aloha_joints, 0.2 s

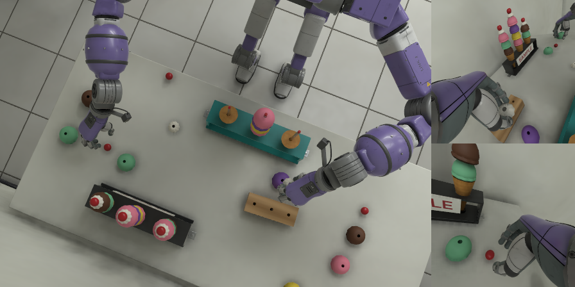R joints 99 61 -84 81 51 -49 69, 628 -392 812, 9 15 -99, 86 -51 0, 36, tips 15 21 124, 24 72 125, 6 72 125, -10 40 66. L joints 95 55 -56 101 79 -67 13, 562 181 945, -9 -15 -99, -87 50 0, 27, tips 15 -25 125, 24 -66 126, 6 -68 125, -10 -42 57. Torso joints 373. Base. Camera 695 16 2256, -12 -5 -99, -37 93 0
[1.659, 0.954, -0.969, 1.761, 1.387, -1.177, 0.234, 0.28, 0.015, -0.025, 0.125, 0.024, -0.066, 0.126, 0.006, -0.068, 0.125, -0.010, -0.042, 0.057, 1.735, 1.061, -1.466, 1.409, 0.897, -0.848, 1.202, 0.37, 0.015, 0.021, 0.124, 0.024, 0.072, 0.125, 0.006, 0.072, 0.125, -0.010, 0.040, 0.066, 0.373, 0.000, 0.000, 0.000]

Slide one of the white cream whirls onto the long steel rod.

[1.721, 0.923, -0.942, 1.831, 1.475, -1.270, 0.205, 0.13, 0.015, -0.034, 0.123, 0.023, -0.062, 0.125, 0.006, -0.066, 0.125, -0.010, -0.042, 0.057, 1.735, 1.061, -1.466, 1.409, 0.896, -0.848, 1.202, 0.38, 0.015, 0.021, 0.124, 0.024, 0.073, 0.125, 0.006, 0.071, 0.125, -0.010, 0.040, 0.067, 0.373, 0.000, 0.000, 0.000]
